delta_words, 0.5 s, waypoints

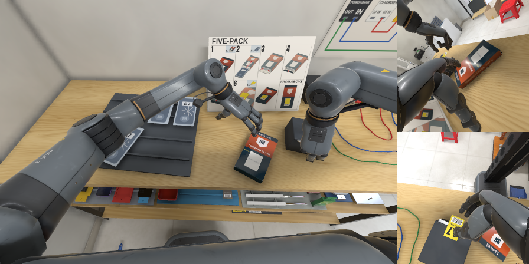R 373 423 273, 50 76 42, -22 58 -78, 36, tips 17 20 124, 26 73 125, 6 73 125, -13 40 67. L 142 458 381, 16 98 11, -85 7 53, 96, tips 17 28 115, 31 -121 114, 6 -122 116, -20 -122 112. Base. Head -4 53. Camera 534, 0 80 61, 100 0 0

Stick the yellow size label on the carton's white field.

R right 8 down 15 away 5 tipaway 0 close 1t500500500i500500500m500500500r500500500 L right 0 tipaway 0t500500500i500500499m500500500r500500500 B500500500
